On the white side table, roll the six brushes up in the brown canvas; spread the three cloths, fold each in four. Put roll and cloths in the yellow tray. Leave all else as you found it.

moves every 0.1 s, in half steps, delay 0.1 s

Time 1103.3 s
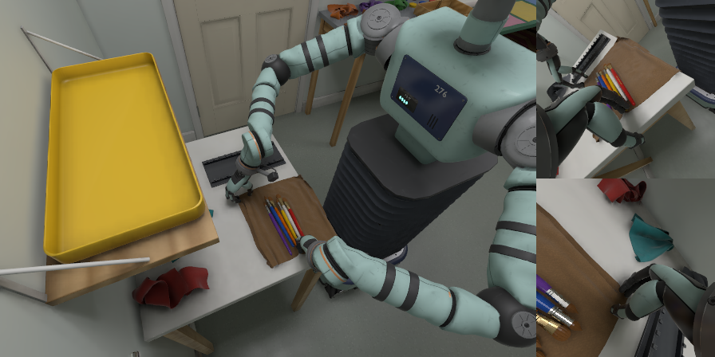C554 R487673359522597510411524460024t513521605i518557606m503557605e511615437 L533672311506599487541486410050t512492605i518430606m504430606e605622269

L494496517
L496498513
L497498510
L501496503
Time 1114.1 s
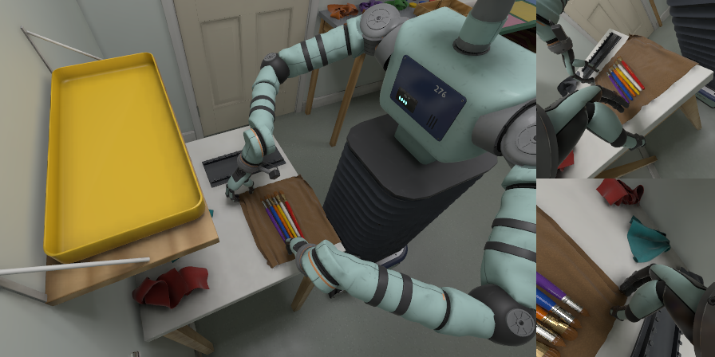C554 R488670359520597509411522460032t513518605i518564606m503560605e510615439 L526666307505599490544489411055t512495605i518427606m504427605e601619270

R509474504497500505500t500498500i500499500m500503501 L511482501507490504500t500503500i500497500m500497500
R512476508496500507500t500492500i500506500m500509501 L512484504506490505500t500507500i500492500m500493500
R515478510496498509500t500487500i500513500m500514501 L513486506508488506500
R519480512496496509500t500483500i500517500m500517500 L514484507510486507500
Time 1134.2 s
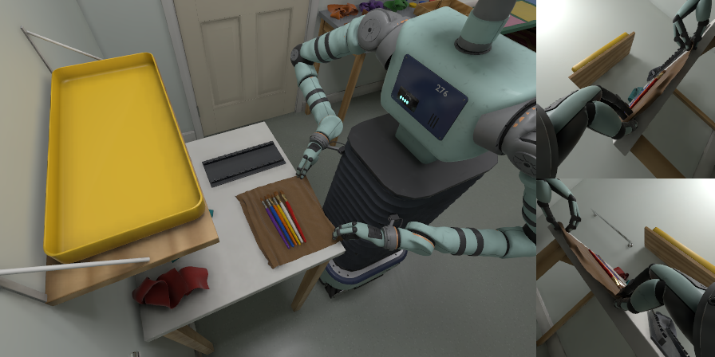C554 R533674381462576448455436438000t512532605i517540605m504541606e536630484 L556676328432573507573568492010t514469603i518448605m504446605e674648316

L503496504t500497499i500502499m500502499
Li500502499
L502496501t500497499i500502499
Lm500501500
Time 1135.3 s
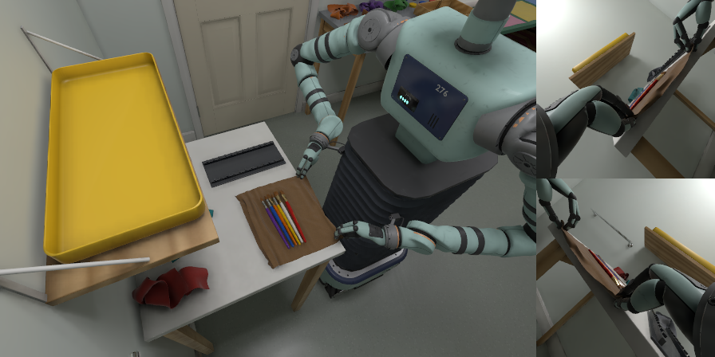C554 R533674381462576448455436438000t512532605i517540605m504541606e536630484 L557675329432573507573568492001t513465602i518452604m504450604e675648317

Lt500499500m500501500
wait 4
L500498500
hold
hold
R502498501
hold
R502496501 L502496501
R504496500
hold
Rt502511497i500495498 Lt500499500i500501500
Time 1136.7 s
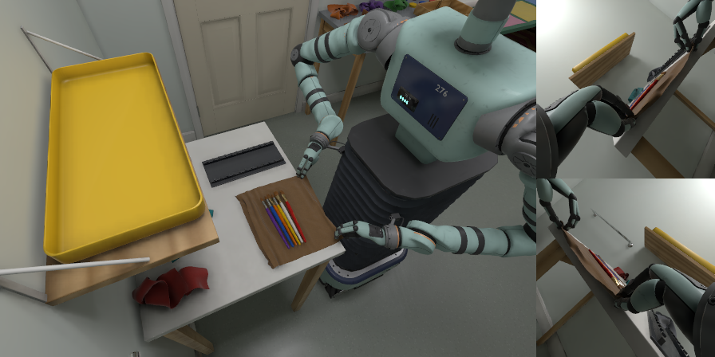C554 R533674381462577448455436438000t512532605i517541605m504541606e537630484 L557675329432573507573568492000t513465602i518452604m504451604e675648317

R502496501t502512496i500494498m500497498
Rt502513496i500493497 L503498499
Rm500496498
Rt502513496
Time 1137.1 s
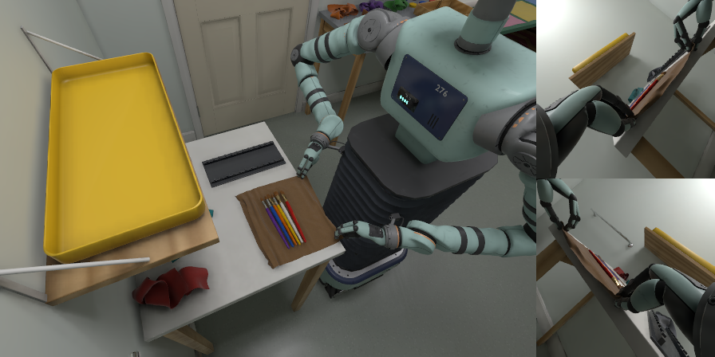C554 R534674381462576448455436438000t512533605i518540605m504541605e537630484 L557675329432573507573568492000t513465603i518452604m504451604e675648317

Lt500498499i500502499m500501500
Rt502513495i498492497 Lt500497499
hold
Rt502513495 Lt500497499i500502499
Rt502514495i499491496 Lt499500500i500501500
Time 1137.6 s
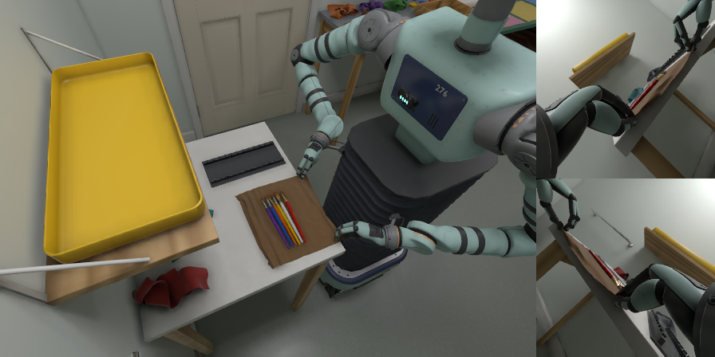C554 R534674381462576448455436438000t512533605i517541605m504541605e537630484 L557675329432573507573568492000t514464602i518452604m504452604e675648316

Rt502515495m500495498
hold
Rt502515494 Lt500499500
Rt503517493i498489495m501495497 L502496501t500498499i500502499
Rt503518493 L502494501t501496499i500503499m500501500
R502494501i498488495m501494497 L502494501
R502492501t503519493 L504492502
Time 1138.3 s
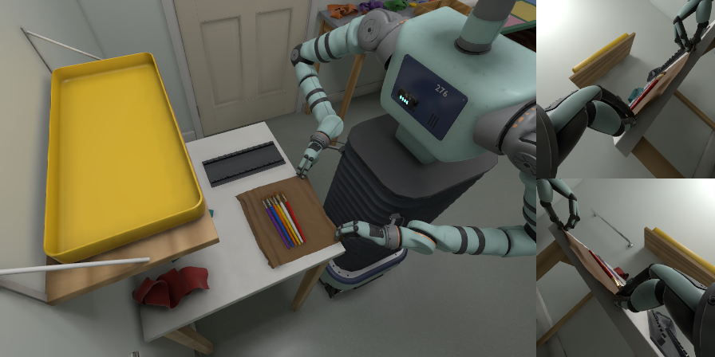C554 R534674381462576448455436438000t512534605i518541605m503540605e537630484 L557675329432573507573568492000t513464602i518453604m504452604e675648317

R500490500t503519492 L504488502t500496499i499504499m500501500
R500488500501500498500t504520492i500487494 L502486501t500495498
R498488499t504522491i500486494m500494496 L498486499501498498500i499505499m500502500
R495486497504504497500t504523490i500486493m501493496 L496484498500496496500t501494497
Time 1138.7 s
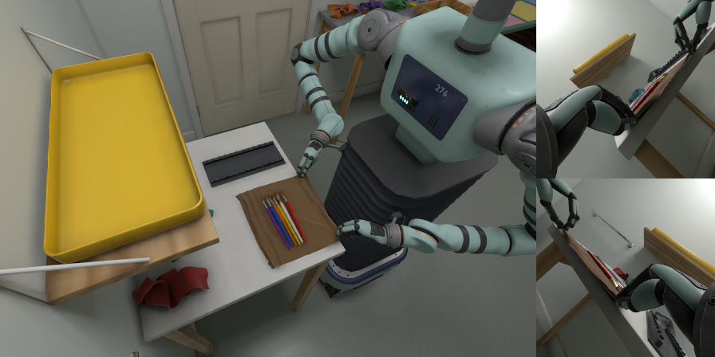C554 R534673381463577448455436438000t511533605i516541605m504540605e536629484 L557673329432573507573568492000t513464603i517452604m504453604e675648317

R495482497504504497500i499485493m501493496 L496480498500496496500t501493498i500506498m500502499
R496480498506504496500t504524489 L495480497499496493500t501492497
R496480498506506496500 L494480499500494491500i500507497
R495480497504506496500e488494492 L494480499500494491500t501492497m500502499
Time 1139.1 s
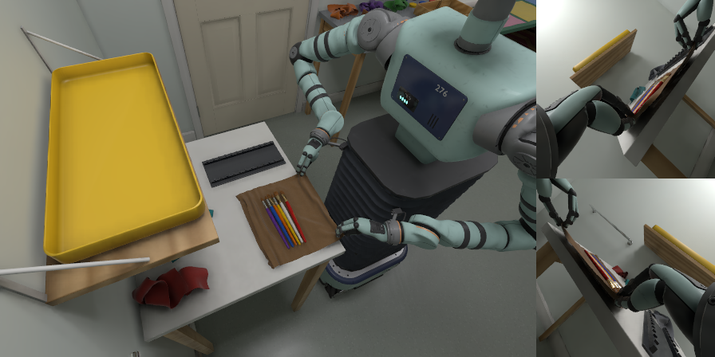C554 R532670381463579452452439437000t512534605i518540605m504540605e535628484 L556670328436576505576565494000t513463603i517453605m504454604e674649321

R495482497504504496500 L495482497499496493500
R497486496506502496500 L496484498498496495500t501491496e488510523
R499488497504502497500 L498488499500496496500i499508497e490508524
Lt501490496e494504513
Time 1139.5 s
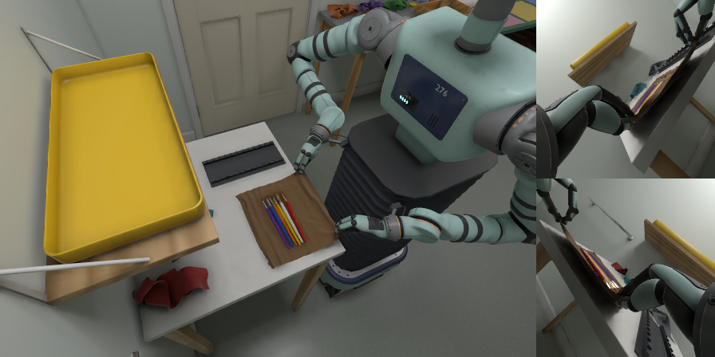C554 R531667380464583456448444436000t512534605i518540605m504540605e533627482 L554667328440580502580560497000t513463603i518453605m504455604e672652327

hold
L503496499i500509497m500502499
Lt502489495
Li500510496
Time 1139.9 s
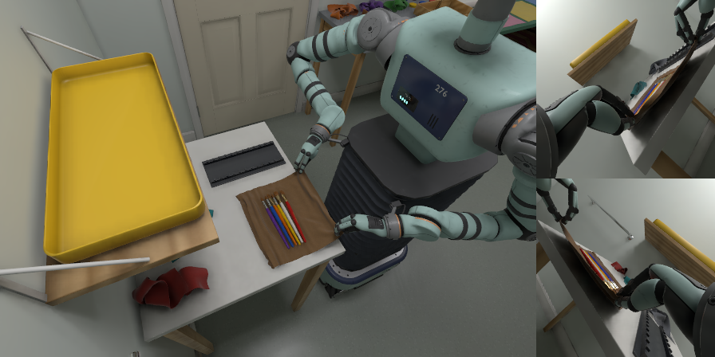C554 R531666380465583457447444436000t512534605i518540605m504540605e533627482 L554666328441581502581559498000t513463603i517452605m504455604e671652329

L502498501t502488495m500503499
Li499510496
Lt501487495
L502498501t502487494i499511496m500503499
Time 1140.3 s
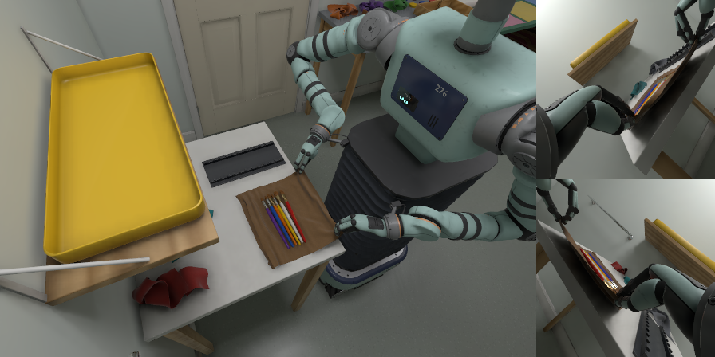C554 R531666380465583457447444436000t512534605i518540605m504540605e533627482 L554666328441581502581559498000t513463603i518453605m504455604e671652329

Lt502486494
Li499512495
Lt502485493m500504498
R500494500503502499500 L500494500499500497500i500513494
R496490498504502497500 L496490498498498495500t503484492
R491486496504504496500 L491486496500496491500m501504498
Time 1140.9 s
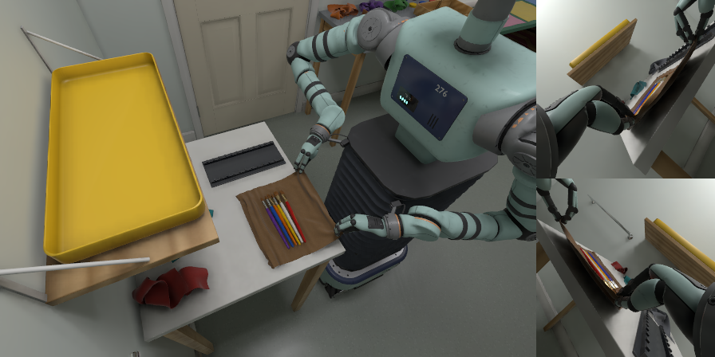C554 R531666380465583458446445436000t512534605i518540605m504540605e532627482 L554666328442581502581558498000t513463603i517453605m503456604e671653329

R486484493507506495500 L487484494501496489500
R482482491510506494500 L483482494500496487500
R482482491511506492500 L482482491499494484500
R482482491509508491500 L480480490499492484500e445520504
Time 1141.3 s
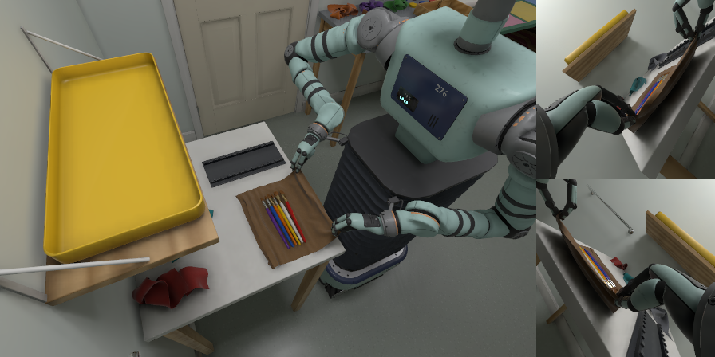C554 R527663379467587463442450436000t512534605i518540605m504540605e530626479 L551663326448586500586552500000t514462603i520453605m504457603e664656332

R482482491509508491500 L479482492499492484500e444518492
R482484491512506490500 L482486491502494483500e443516489
R481488488512506490500 L482488491501494485500e444514488
R479488487510506489500 L480488490501494485500e442512487
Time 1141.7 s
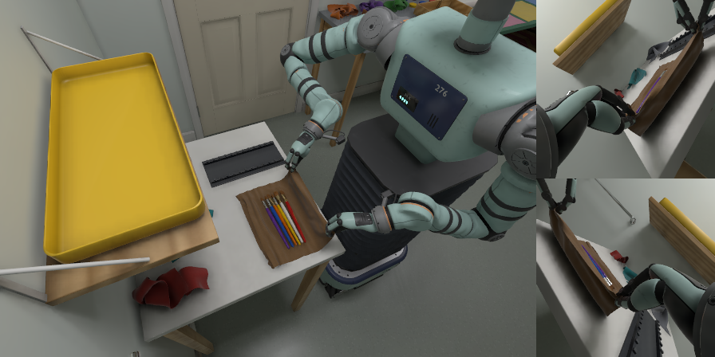C554 R523660377472592472435460435000t512534605i518540605m504540605e526625475 L547660324460592498591540505000t514462603i520453605m504457603e652660331

R480488490510506489500 L479488489501494485500e440508486
R478490491512506490500 L479490489501494485500e438506485
R478490491513506488500 L479492489502494483500e437504487
R479492489511504487500 L479492489502494483500e439500488
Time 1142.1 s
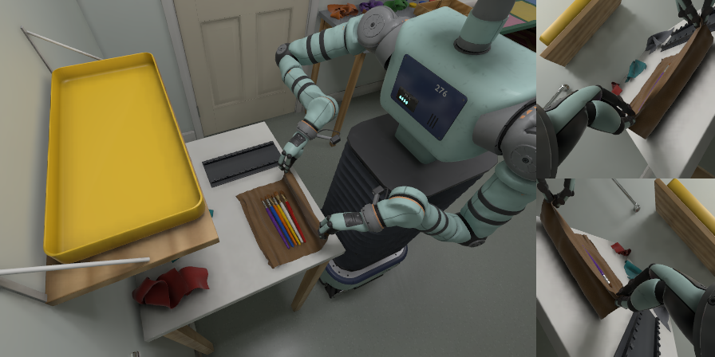C554 R518659375478596481429471436000t512534605i518540605m504540605e521623470 L542659322471596497595529510000t514462603i520453605m504457603e639662328

R479494489511504487500 L479492489501494485500e442498487
R479496489511506487500 L479496489501494485500e446498487
R479496489510506489500 L479498489501496485500e448496488
R479498489510504489500 L479498489503496486500e451492487
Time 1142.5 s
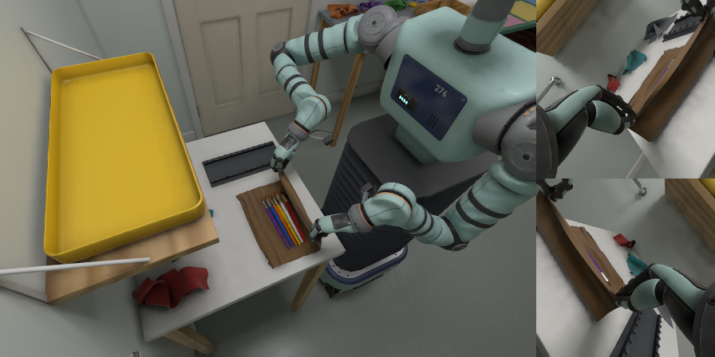C554 R513658373488599489424484437000t512534605i518540605m504540605e517619465 L537658320483599498598517514000t514462603i520453605m504457603e626662325

R479502489510504489500 L479500489503494486500e453492486
R479504492510506489500 L480504490503494486500e458490486
R479504492508506488500 L480506490503496486500e461490485
R480504490508504488500 L480506490503496486500e462490486
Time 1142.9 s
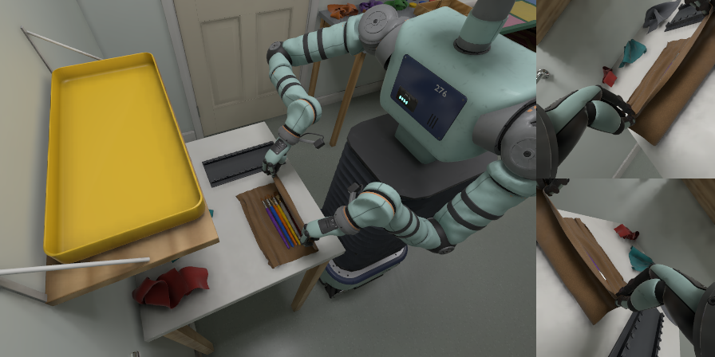C554 R508659371496600497421495439000t512534605i518540605m504540605e514617460 L532659318495600500598505518000t514462603i520453605m504457603e616660323

R482506491510504489500 L482506491502496487500e465490485
R482508491509504491500 L484508492502496487500e468488484
R484508492507504490500 L485508490503496486500e470488485
R484510492508504488500 L484510492503496486500e470486485
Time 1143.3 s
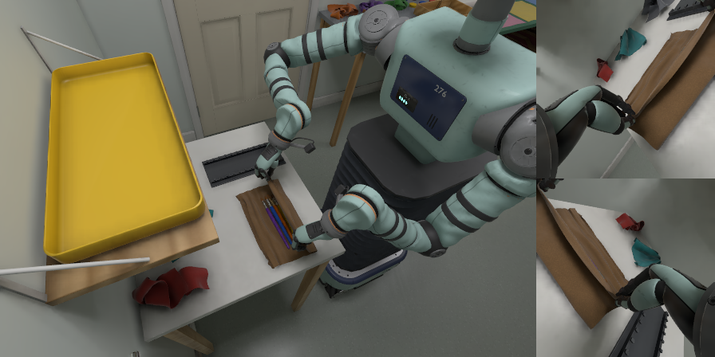C554 R504662369505600504419506441000t512534605i518540605m504540606e512615455 L528662316506600501598494521000t514462603i520453605m504457603e609658320

R483512494509504487500 L484512492503496486500e471486486
R486514493508504488500 L486512493503496486500e474486485
R486512493507504490500 L487512494504496488500e477486484
R489510495506504492500 L490512493503498490500e482488482
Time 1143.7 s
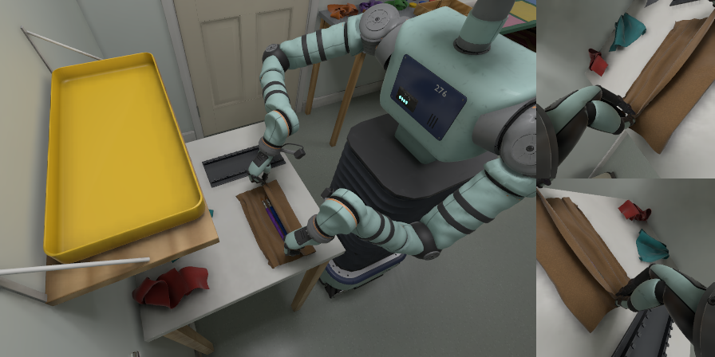C554 R500665367515598510419518445000t512534605i518540605m504540606e511614451 L524665314517598504595482524000t514462603i520453605m504457603e602655317

R495508497505502494500 L494508495502498492500e487490482
R496504500 L496504498e490492484
R499500502501500498500
L503496499500500500500
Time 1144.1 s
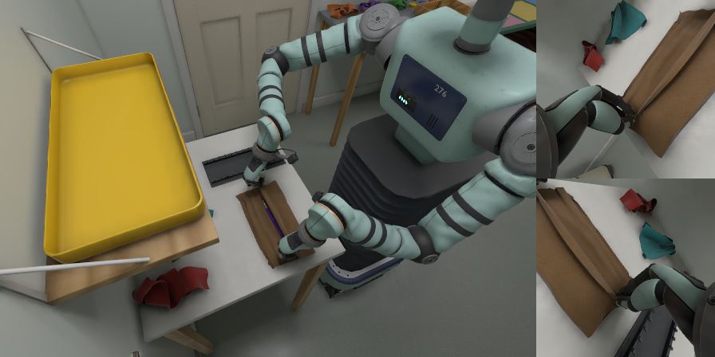C554 R498667366520597513419524447000t512534605i518540605m504540606e511614448 L522667313523597506594476525000t514462603i520453605m504457603e599653314

R502496501 L503496499
hold
hold
hold
R498500499500500500500 L500498500501500498500e496496491
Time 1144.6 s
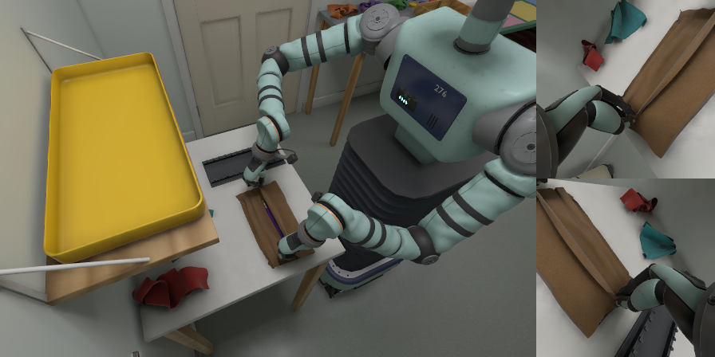C554 R498667366521597513419525447000t512534605i518540605m504540606e511614447 L522667313523597506594476525000t514462603i520453605m504457603e599653313

R495502497501502498500 L498502499502500496500e493492483
R490502497504502497500 L496504496502498496500e492490480
R488504496504500496500 L494506495502498496500e491490482
R487506494503502495500 L495506497500500496500e489488481
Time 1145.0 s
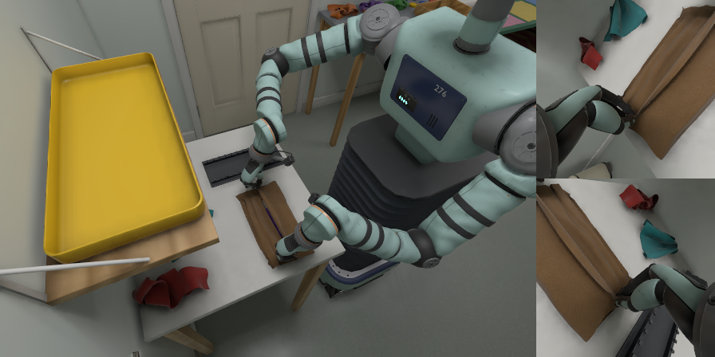C554 R497668365523596515419527448000t512534605i518540605m504540606e511615446 L521668312526596508593473526000t514462603i520453605m504457603e598652311

R488506496502502496500m501492495 L495506497500500496500e489488481
R492506498504500497500 L495506497502498496500e492492489
R495506497 L497506496
R496504498m502494497 L499504497
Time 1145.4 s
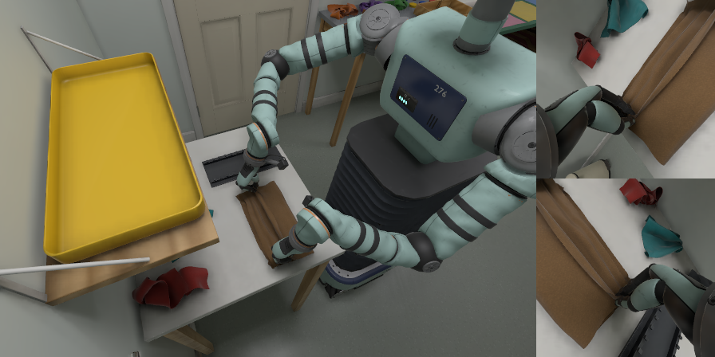C554 R494670364526595517420531449000t512534605i518540605m502538604e510615443 L519670312529595508591469527000t514462602i520453605m504457603e596650308

R497504501499500502500 L500504500
R499506502 L500504500
R500506500498500504500i497485492 L501506498498500504500
R500504500 L503504499
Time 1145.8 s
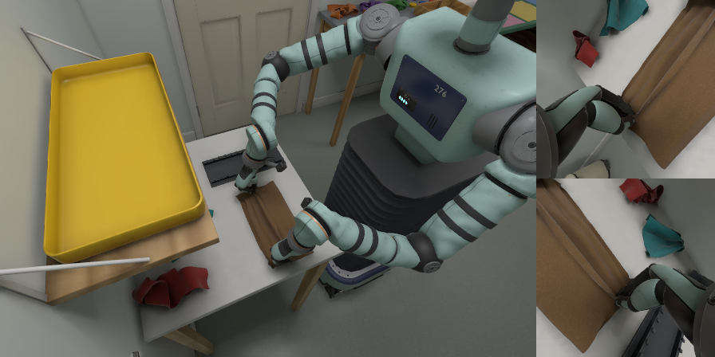C554 R493672364525595516419530449000t512534605i518540605m502537605e511616443 L519672312529595508592470527000t514462602i520453605m504457603e596650307

R502502501498500504500t503524489 L503502499500500504500
R502502501 L502502501
hold
L502500501
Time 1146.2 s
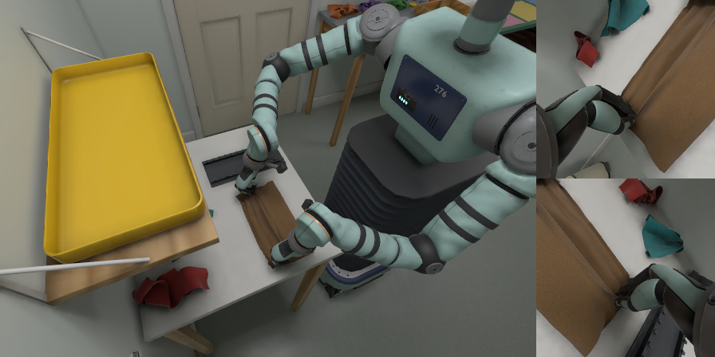C554 R493673364523596515419528449000t513535605i519540605m503537604e511617443 L519673311527596508592472527000t514462602i520453605m504457603e598650307

hold
hold
hold
hold
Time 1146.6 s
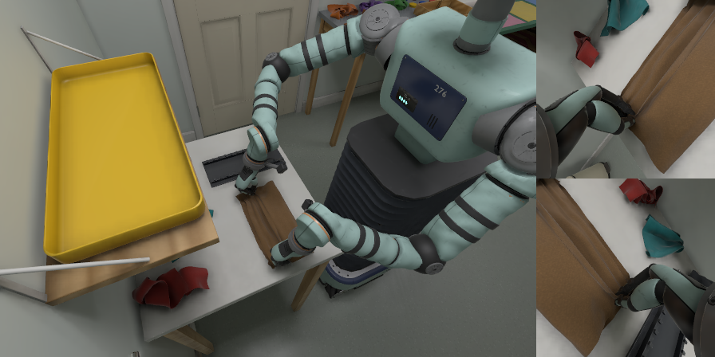C554 R493673364523596515419528449000t513535605i519540605m503537604e511617443 L519673311527596508592472527000t514462602i520453605m504457603e598650307

hold
hold
hold
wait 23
R502498501500500504500 L502496501494502504500
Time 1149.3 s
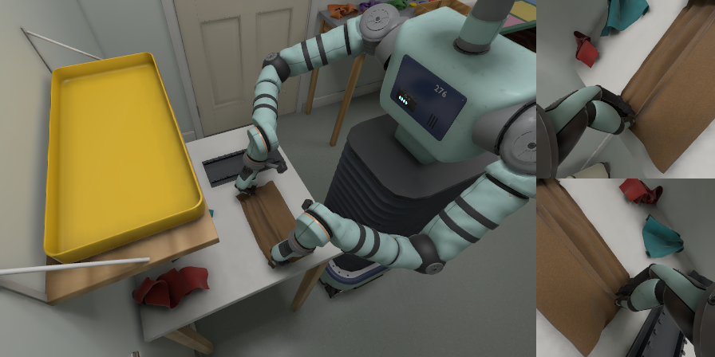C554 R493673364523596515419528449000t513535605i519540605m503537604e511617443 L519674311527596508592472527000t514462602i520453605m504457603e598650307

R504498502501500507500 L504494502488504505500
R504498502503498508500 L504494502486504506500
R504498502504498506500 L504496500487502504500
R504496502502498505500 L503496499491500504500
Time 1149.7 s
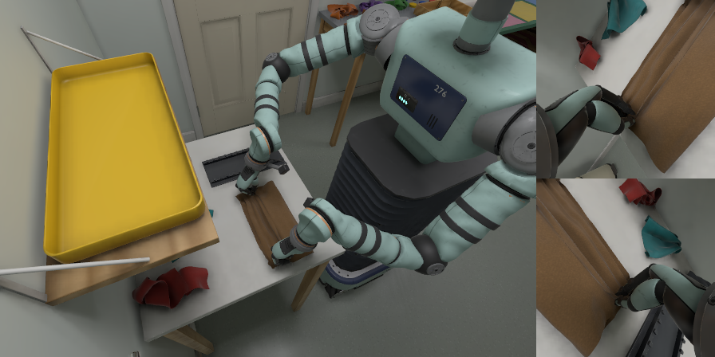C554 R493674364519597516418525449000t513535605i519540605m503537604e511617443 L519673312523597501594477527000t514462602i520453605m504457603e599651306

R503496504500500504500 L503498499495500502500
R503498504500500504500 L504498500
R504498502 L506496501497500501500
R505498503501500503500 L506496501
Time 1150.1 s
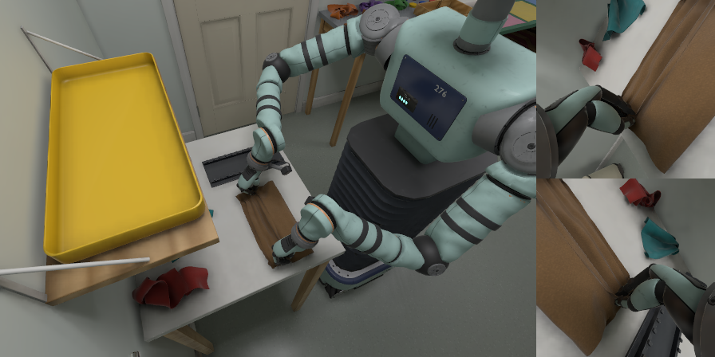C554 R494674364516597517417522448000t513535605i519540605m503537604e512617443 L519673311522597496594480527000t514462602i520453605m504457603e600651306

R507498504500500504500 L506498501497502501500
R509496504 L508498502
R508498506501500503500 L508498502497500501500
R508498506501500503500 L507498504
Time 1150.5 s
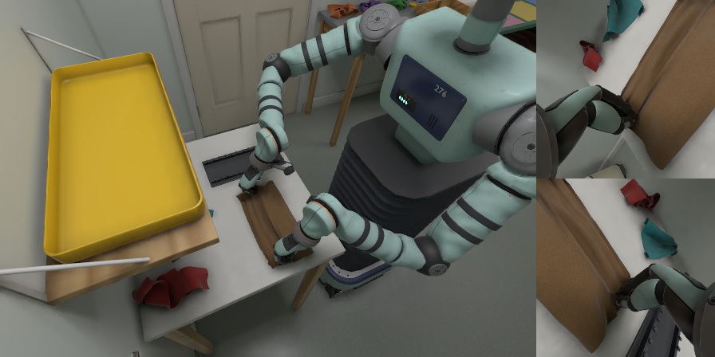C554 R495673364514598517417521448000t513535605i519540605m503537604e512618444 L520673312521598494595481527000t514462602i520453605m504457603e601651306

R508498506 L507498504
R508498506501500503500 L510496503
R509498504 L510496503497500501500
R509498504499500502500 L508498502
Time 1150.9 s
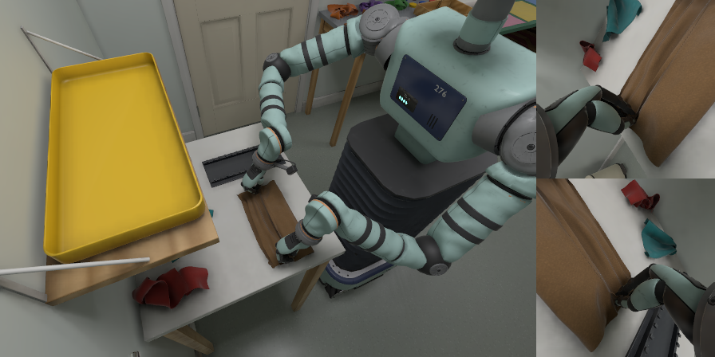C554 R496674365512598517417519448000t513535605i519540605m503537604e512618444 L521673313521598493595482527000t514462602i520453605m504457603e602652307

R506498505499498502500 L508498502
R504498504 L508498502
R506498505 L506498501
L506498501
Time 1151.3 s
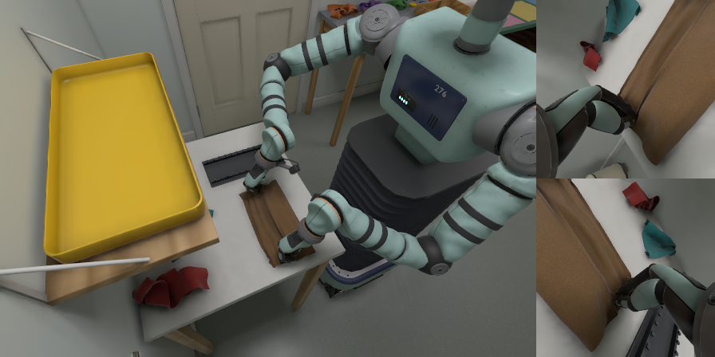C554 R497674366511598516417518448000t513535605i519540605m503537604e512618445 L523673313520598492595483527000t514462602i520453605m504457603e603653307

R504496504501500503500 L506496501
L504496500498500499500
R503498504
L503498499
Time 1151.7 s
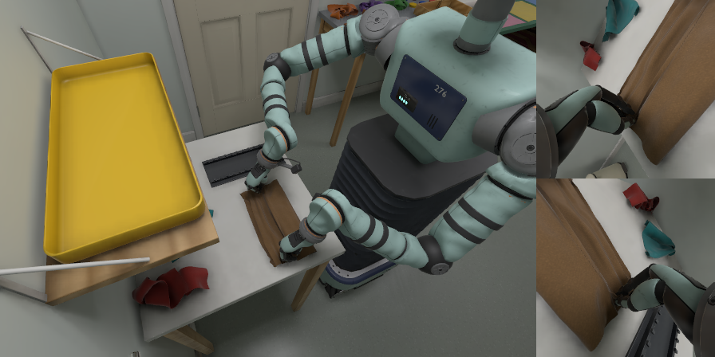C554 R498673366510598517417517447000t513535605i519540605m503537604e512618446 L523673313520598491595483527000t514462602i520453605m504457603e603653307

hold
hold
hold
hold
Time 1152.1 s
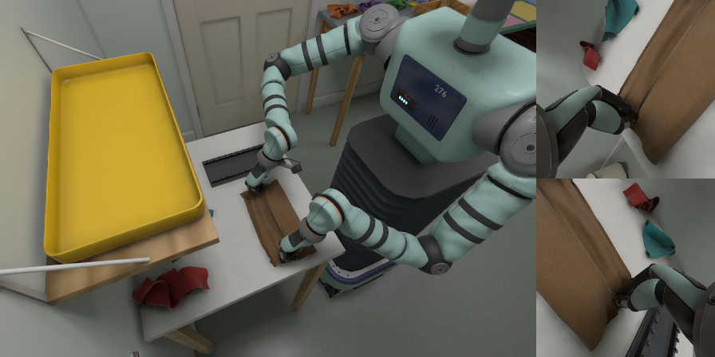C554 R498674366510598517417517448000t513535605i519540605m503537604e512619446 L523673313520597491595483527000t514462602i520453605m504457603e603653307

hold
hold
hold
hold
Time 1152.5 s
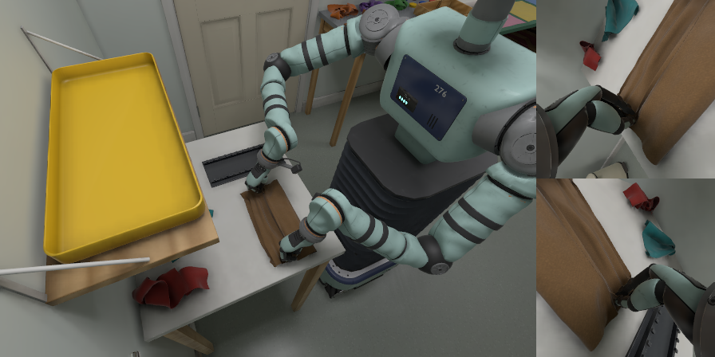C554 R498674366510598517417517448000t513535605i519540605m503537604e512619446 L523673313520597491595483527000t514462602i520453605m504457603e603653307

hold
hold
hold
hold
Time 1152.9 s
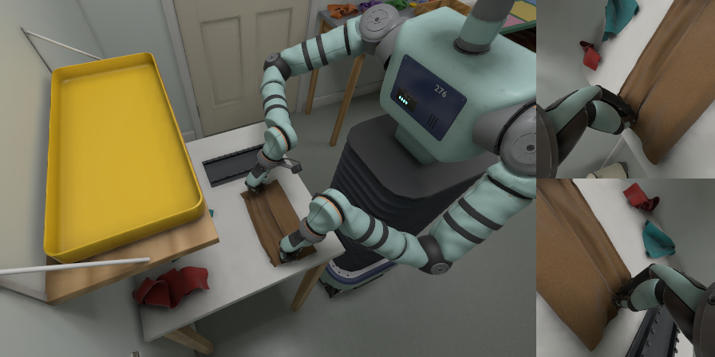C554 R498674366510598517417517448000t513535605i519540605m503537604e512619446 L523673313520597491595483527000t514462602i520453605m504457603e603653307

hold
hold
hold
hold
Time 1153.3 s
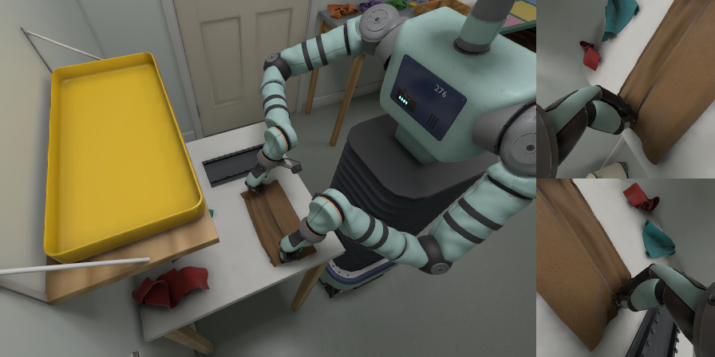C554 R498674366510598517417517448000t513535605i519540605m503537604e512619446 L523673313520597491595483527000t514462602i520453605m504457603e603653307

hold
hold
hold
hold
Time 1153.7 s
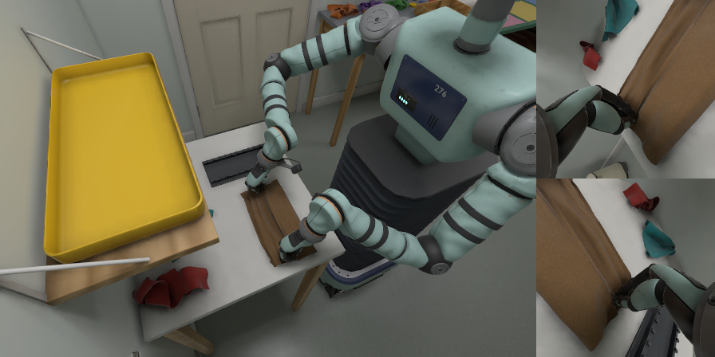C554 R498674366510598517417517448000t513535605i519540605m503537604e512619446 L523673313520597491595483527000t514462602i520453605m504457603e603653307

hold
hold
hold
hold
hold
